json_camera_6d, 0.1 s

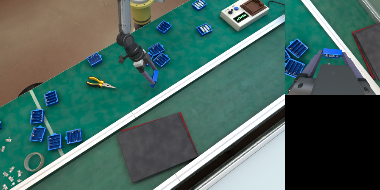R 52 -92 1092, 51 54 67, -19 83 -53, 67. Camera 1786, -8 -44 -89
{"arm": {"position": [0.052, -0.092, 1.092], "rotation": [0.841, -0.142, -0.522, -0.186, 0.830, -0.526], "gripper": 0.067}}

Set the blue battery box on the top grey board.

{"arm": {"position": [0.052, -0.091, 1.091], "rotation": [0.845, -0.149, -0.513, -0.178, 0.827, -0.534], "gripper": 0.064}}
